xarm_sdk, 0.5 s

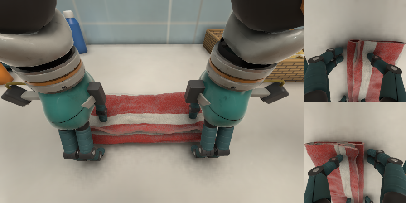R 352 -94 25, 17 0 -99, -99 -2 -17, 58, tips 0 -38 145, 12 37 147, -12 37 147. L 347 111 22, 15 2 -99, 99 0 15, 57, tips 0 38 146, 12 -37 147, -12 -37 147. Base. Head 0 42. Camera 192 0 248, 74 0 -67, 0 -100 0
right.set_servo_cartesian([351.5, -93.5, 24.8, -170.3, -0.4, -88.8])
right.set_gripper_position(393)
right.move_thumb(0.0, -38.3, 145.5)
right.move_index(11.5, 37.1, 146.7)
right.move_middle(-11.5, 37.2, 146.9)
left.set_servo_cartesian([346.9, 111.1, 22.4, 171.2, -0.8, 90.3])
left.set_gripper_position(385)
left.move_thumb(0.0, 37.6, 145.7)
left.move_index(11.5, -36.7, 146.7)
left.move_middle(-11.5, -36.7, 146.5)
base.move(0.0, 0.0, 0.0)
head.move(0.0, 42.1)

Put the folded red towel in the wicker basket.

right.set_servo_cartesian([351.0, -94.4, 20.5, -170.3, -0.4, -88.8])
right.set_gripper_position(392)
right.move_index(11.5, 36.7, 146.7)
right.move_middle(-11.5, 36.8, 146.8)
left.set_servo_cartesian([347.4, 111.1, 20.8, 171.2, -0.9, 90.3])
left.set_gripper_position(388)
left.move_thumb(0.0, 37.3, 145.7)
left.move_index(11.5, -36.2, 146.7)
left.move_middle(-11.5, -37.2, 147.2)
